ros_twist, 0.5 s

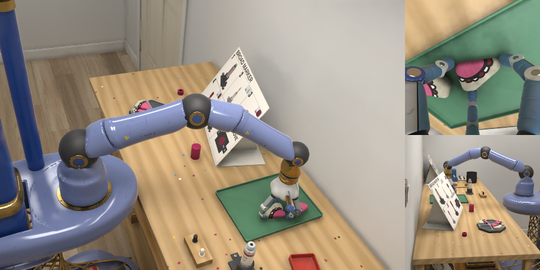R 634 -215 21, 0 0 -100, -58 82 0, 75, tips 0 -41 147, 47 28 147, -36 20 147. Base. Camera -48 -885 1053, 37 68 -64, 91 -40 10

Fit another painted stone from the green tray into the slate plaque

twist: {linear: {x: 0.000, y: 0.000, z: 0.000}, angular: {x: 0.00, y: 0.00, z: 0.00}}
gripper: {position: 0.055}
thumb: {thumb_x: 0.000, thumb_y: 0.021, thumb_z: -0.005}
index: {index_x: -0.027, index_y: -0.015, index_z: -0.002}
middle: {middle_x: 0.023, middle_y: -0.014, middle_z: -0.008}
cmd_vel: {linear: {x: 0.000, y: 0.000}, angular: {z: 0.000}}
